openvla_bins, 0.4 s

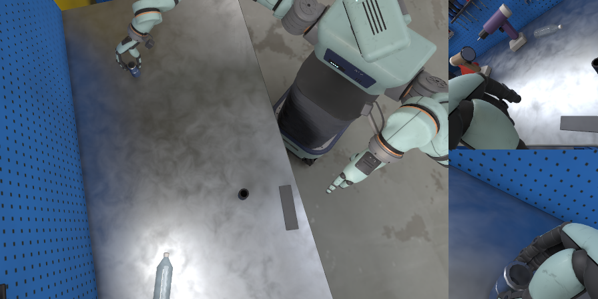R -319 -286 987, 3 57 82, -100 9 -3, 28, tips 13 17 105, 18 57 106, 4 56 106. L 274 59 671, 0 25 97, 64 -74 20, 61, tips 13 11 103, 13 -89 104, 5 -37 63. Camera 933, 0 -25 -97

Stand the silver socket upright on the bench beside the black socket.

128 128 128 128 128 128 32 128 135 126 128 124 127 128 127 127 128 128 128 128 128 128 192 128 128 128 128 128 128 128 128 128
